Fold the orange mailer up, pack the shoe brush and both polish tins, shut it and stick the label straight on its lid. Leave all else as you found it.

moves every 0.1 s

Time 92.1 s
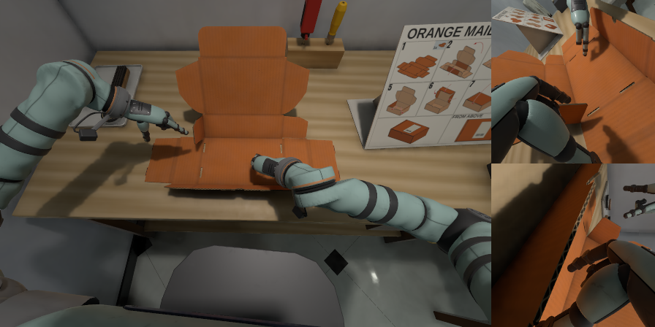C563 R511624311516578560404498529049t516494603i517575607m505536563e596600260 L447609323505600502401505485061t513511603i513412604m505463563e381583264 E505552

R501477499500500500500i496513497e498477492 L500477499e498466500
R501479500t498497500e498478492 L500479500e500471499
R501480499e498478492 L501480500e501473499
R500480498i499501499e498478493 L501480499e501473499
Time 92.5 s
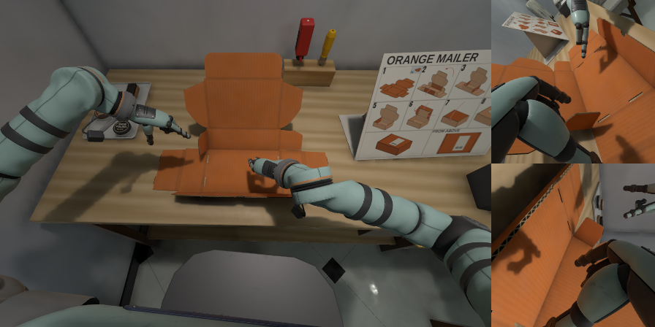C561 R512626317516578560404498529060t513490603i514588604m505536563e596602262 L448611329505600501401506485061t513511603i513412604m505463563e380580269 E505552

R500480499e498478494 L500480499e501473500
R501481499e498479494 L500480499e501474500
R501481499e498480493 L501481499e501475500
R501481499499500500500e497480493 L501481499e502475500
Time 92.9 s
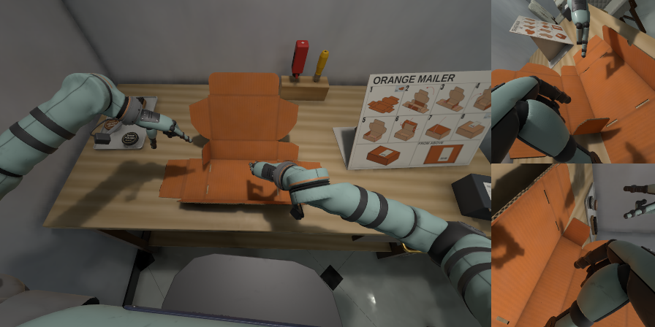C558 R512628322517578560404498529059t513489603i513586605m505536563e595603265 L448613334505600501401506485061t513511603i513412604m505463563e381578274 E505552

R501485499e497480492 L501484499e502476500
R500491499e497486492 L501491499499500500500e502482500
R500497499e498496495 Le501491501
hold
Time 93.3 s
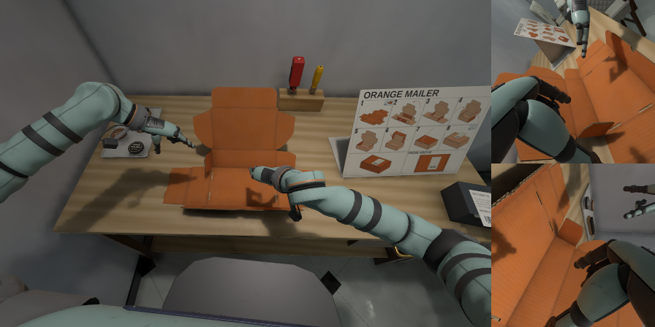C557 R513632326517579560404498529059t513489603i513586605m505536563e594605265 L448617338506600500401506485061t513511603i513412604m505463563e382578277 E505552

hold
hold
hold
hold
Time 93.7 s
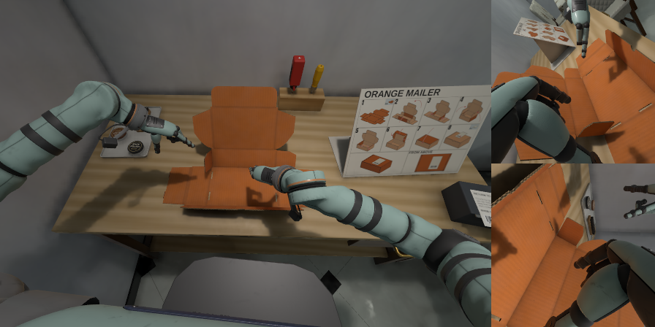C557 R513631325517579560404498529059t513489603i513586605m505536563e594605264 L448617337505600500401505485061t513511603i513412604m505463563e381578276 E505552

hold
hold
R501505509492499502500 L492511493500501502500
R502512519485497504500 L484523487500501504500
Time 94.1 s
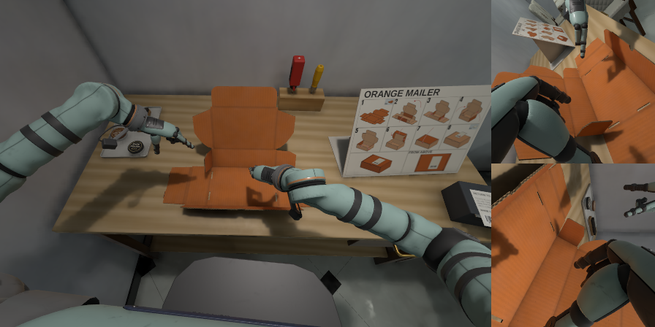C557 R513633327515582556404499528059t513489603i513586605m505536563e594603267 L447619336504600500401504485061t513511603i513412604m505463563e381578276 E505552

R502514522483497505500 L482527484500501505500
R502514520482497505500 L483526483500502505500
R502515517482497505500 L484525481499502505500
R502516515482497505500 L485525480499502506500
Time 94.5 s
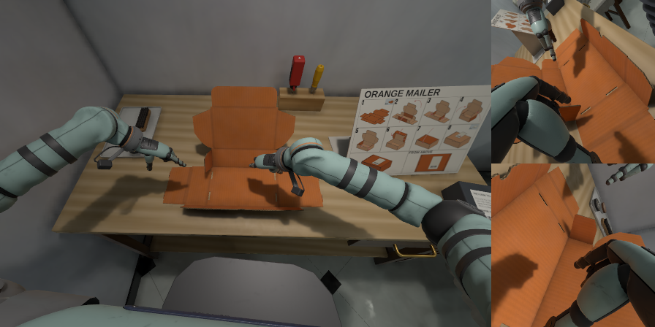C557 R513641335507594533403499524059t513489603i513585605m505536563e594595276 L439631329497600500401497488061t513511603i513412604m505463563e378580268 E505552

R502517511482497504500 L487525478500502506500
R502518509483497504500 L490525476500502506500
R501524505486498504500 L493524474500502506500
R500529501490499503500 L496522472501503506500
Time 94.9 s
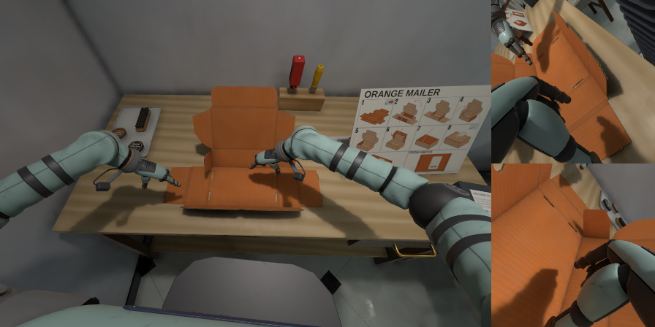C557 R514651339501600508402499520059t513489603i513585605m505536563e587593282 L434643319489599500401489491061t513511603i513412604m505463563e376582261 E505552

R500526499495499502500 L499520469504502505500
R501520499 L501519467507501504500
R501515499 L504517466508501503500e497509469
R501513499 L507513467507502502500e499510470
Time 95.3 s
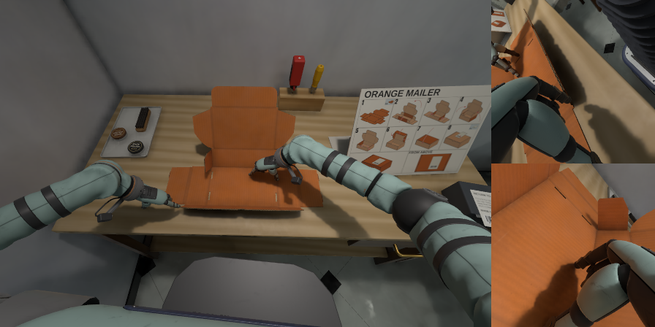C557 R513661339499600504402498519059t513489603i513586605m505536563e582597282 L434652306483598509402483492061t513511603i513412604m505463563e374585249 E505552

R501507498 L505507479504501502500e500505482
R502506498i500504499
Rt501502501i501505499 L502499501500500500500
Ri501505498
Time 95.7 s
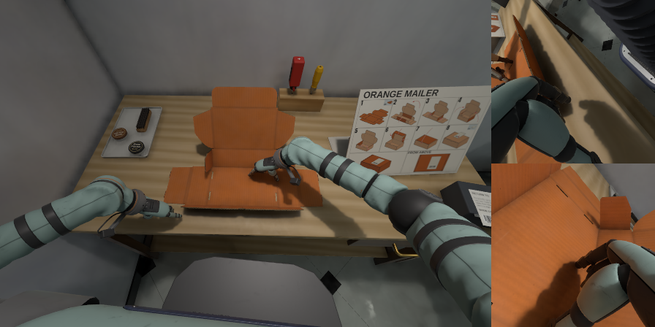C557 R513662340499600504402499520061t512487602i512587605m505536563e581597283 L435655302481597513402482492061t513511603i513412604m505463563e374587245 E505552

Rt501503501i501505498
Rt501504501i501505498 L502498500
R502508499 L509499500
R502511499 L516501503500500499500
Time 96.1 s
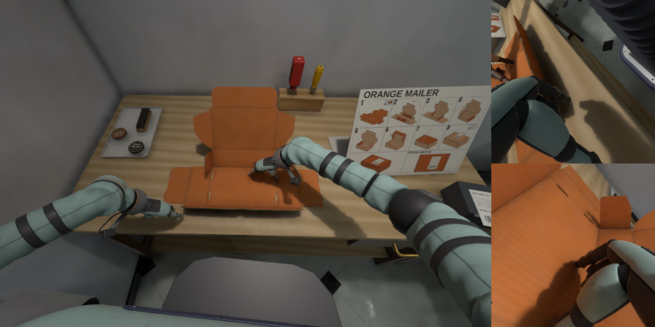C557 R513662340500600504402499520062t513487602i513587604m505536563e581597283 L437655302482597513402482492061t513511603i513412604m505463563e375587246 E505552

Rt501506502i502506498 L512501515499500498500
L505499526498500497500
R502511499t501506502 L503494530498499495500
Rt501507502 L503490530498498492500i500499500
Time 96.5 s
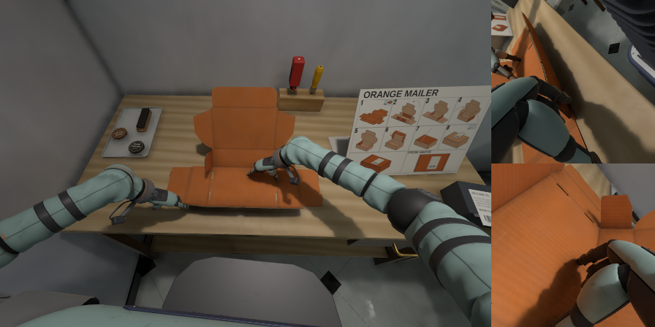C557 R513662340501600504402500520065t513486602i513591603m505536563e580597284 L440654310487599511401487492060t513511603i513412604m505463562e378590253 E505552

Rt501508502i501502499 L510491527497497491500
Rt501509502 L517492524497496491500
Rt501509503i500501500 L523494519497496490500
Rt501510503 L526497513497497490500
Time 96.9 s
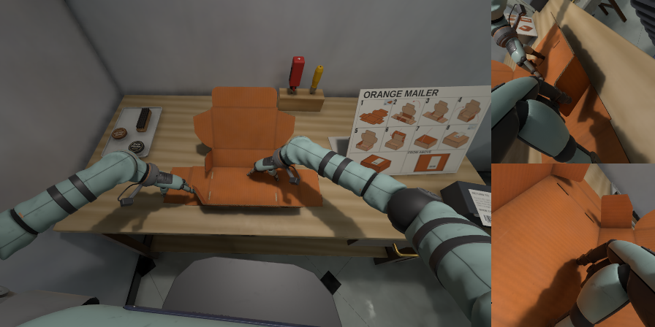C557 R513662340501600504402500520064t513487602i513591603m505536563e580597284 L447652320501600505401501487060t513511603i513413605m505463563e382593261 E505552

Ri501500500 L528500508497499492500i499497499e516517508
Rt501511502i500499500 L530502504497501493500i499496499e516516508
L530504499498504496500e516512510
Rt501510502i500498501 L528507494498507499500e515510511
